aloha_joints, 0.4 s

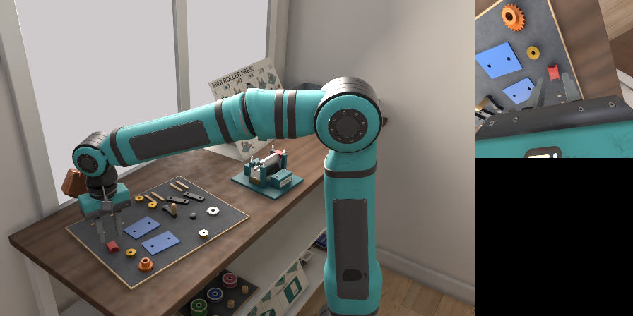R joints -12 3 108 0 70 44, 653 126 59, 0 -1 -100, 53 85 -1, 33. Camera 32 795 740, 34 -81 -47, -92 -39 2
[-0.212, 0.046, 1.877, -0.005, 1.219, 0.777, 0.30]

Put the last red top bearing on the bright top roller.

[-0.211, 0.060, 1.913, -0.006, 1.170, 0.785, 0.30]
